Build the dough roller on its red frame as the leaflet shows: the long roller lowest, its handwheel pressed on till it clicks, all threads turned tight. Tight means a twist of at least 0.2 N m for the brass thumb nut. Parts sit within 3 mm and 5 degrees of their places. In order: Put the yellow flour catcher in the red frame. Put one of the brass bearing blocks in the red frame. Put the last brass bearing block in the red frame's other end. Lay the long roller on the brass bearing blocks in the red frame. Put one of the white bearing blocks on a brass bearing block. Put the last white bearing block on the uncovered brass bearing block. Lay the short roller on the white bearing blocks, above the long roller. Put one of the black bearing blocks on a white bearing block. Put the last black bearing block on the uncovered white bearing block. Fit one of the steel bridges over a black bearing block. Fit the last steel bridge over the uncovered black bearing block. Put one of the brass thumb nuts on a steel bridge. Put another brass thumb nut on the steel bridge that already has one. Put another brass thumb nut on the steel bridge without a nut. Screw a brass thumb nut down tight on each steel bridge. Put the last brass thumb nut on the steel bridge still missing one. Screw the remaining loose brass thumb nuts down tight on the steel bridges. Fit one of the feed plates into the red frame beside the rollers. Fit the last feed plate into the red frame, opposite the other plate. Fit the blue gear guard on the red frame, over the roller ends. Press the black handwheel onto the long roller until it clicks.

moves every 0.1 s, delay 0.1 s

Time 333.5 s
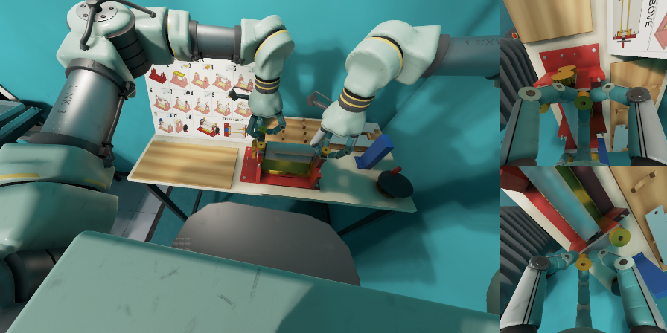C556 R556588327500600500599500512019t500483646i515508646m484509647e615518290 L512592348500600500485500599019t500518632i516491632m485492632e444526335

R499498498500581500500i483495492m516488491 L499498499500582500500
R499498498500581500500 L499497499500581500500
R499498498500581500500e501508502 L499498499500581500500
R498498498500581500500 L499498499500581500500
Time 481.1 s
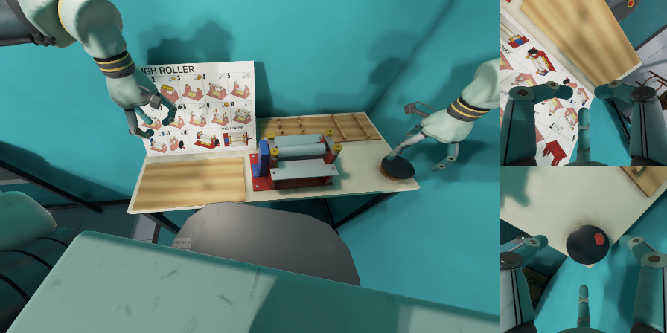C555 R629601333500600500598500518119t500433647i558533647m441534647e638528264 L438576337501600500487500401035t500526633i522487632m478487633e379516297

R503509499
hold
hold
hold
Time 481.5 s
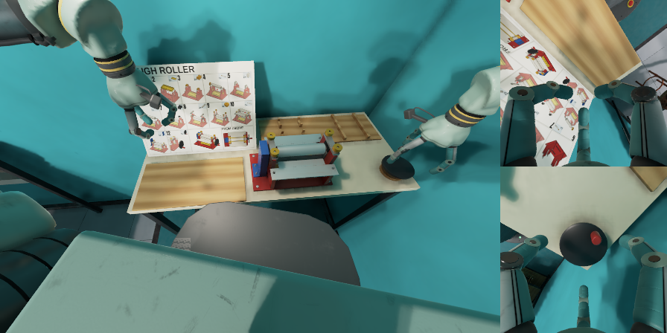C555 R631604333500600500598500518119t500433647i558533647m441534647e638531264 L438576337501600500487500401035t500526633i522487632m478487633e380516297

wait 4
R499498499
hold
hold
R499509499
R499519499
R499529498
R499531499
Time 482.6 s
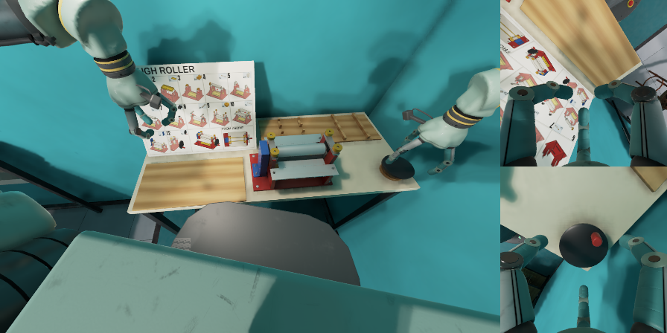C555 R631606333500600500598500518119t500433647i558533647m441534647e638532264 L438576337501600500487500401035t500526633i522487632m478487633e380516297

R500526499
R500519499
R500510499
hold
